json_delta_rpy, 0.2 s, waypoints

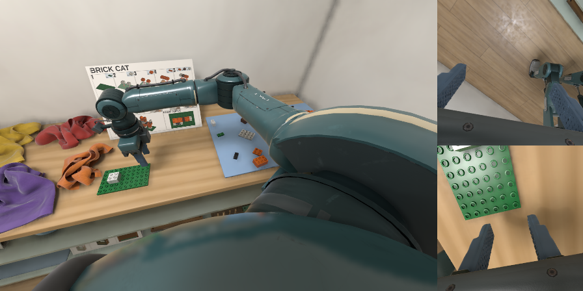R 501 -94 66, 1 0 -100, 85 -52 1, 46. L 336 469 225, 0 0 -100, 0 -100 0, 110. Base. Head -44 46. Camera 87 -56 464, 50 -48 -72, -69 -72 0

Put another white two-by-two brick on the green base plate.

{"right": {"position": {"x": -16.6, "y": -54.8, "z": 1.0}, "rotation": {"roll": -0.1, "pitch": 0.3, "yaw": 0.0}}, "left": {"position": {"x": 0.0, "y": 0.0, "z": -0.1}, "rotation": {"roll": 0.1, "pitch": 0.0, "yaw": 0.0}}, "base": {"forward": -0.2, "left": -0.1, "turn_left": 0.0}, "head": {"pan": 0.1, "tilt": 0.0}}
